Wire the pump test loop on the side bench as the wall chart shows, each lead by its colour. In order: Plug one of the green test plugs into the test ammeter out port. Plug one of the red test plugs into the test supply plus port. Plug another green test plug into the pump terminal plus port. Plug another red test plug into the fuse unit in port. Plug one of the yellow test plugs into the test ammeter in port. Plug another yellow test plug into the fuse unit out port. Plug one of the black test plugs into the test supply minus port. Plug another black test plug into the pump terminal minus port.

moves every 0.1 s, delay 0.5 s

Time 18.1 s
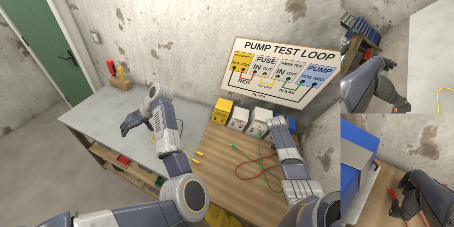C546 R650670338508599511581500441017t517524606i517569608m507544574r490540566l479540559e598612274 L465623342501600500600499504096t515512623i521394624m504394625r487393622l472396602e509591268

Rt500505500
Ri500495500
Rt500503500i501495500
Ri501495500
Rt500502500i501495500
Rt500502499i500496498
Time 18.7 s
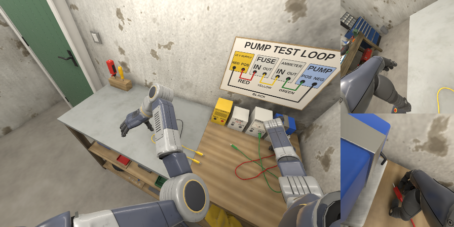C546 R650673339508599511581500441016t517525606i517568608m507544574r490540566l479540559e598612276 L465623342501600500600499504096t515512623i521394624m504394625r487393622l472396602e509591268

Rt501511494i502489493m500500497r500500498l500500498
Rt502516491i503485490r500500497
Rt502512494i502490494m500500497r500500497l500500497
Rt502515494i502487494m500500497r500500497
Rt502515492i502486493m500500497r500500497l500500498
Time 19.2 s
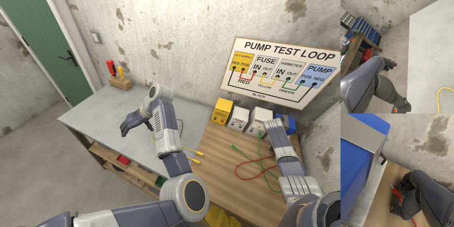C546 R650673339508599511581500441007t517530607i518560608m507544574r490540566l479540559e598612275 L465623342501600500600499504096t515512623i521394624m504394625r487393622l472396602e509591268

Rt502516491i503485492m500500497r500500497l500501498
Rt502518490i502484490m500500497l500501498
hold
R499498499t503518489i503482489m500501498r500501498l500501498
R496487499501500500500e505499496
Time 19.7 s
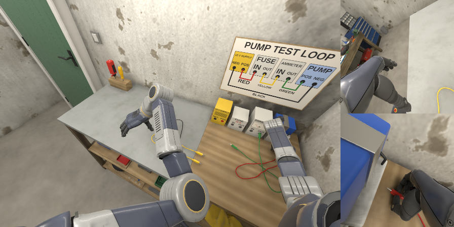C546 R650673339508599511581500441001t517534606i519556607m507544570r490540562l479540556e598612275 L465623342501600500600499504096t515512623i521394624m504394625r487393622l472396602e509591268

R489475501503499500500t504520487i504482487m500501498e505501492
R474467506508499500500i504481486r500501499e500507488
R458465511512498501500
R447469514514498502500t504521486i505480485m500500499r499501499l500500499
R443475517515498502500
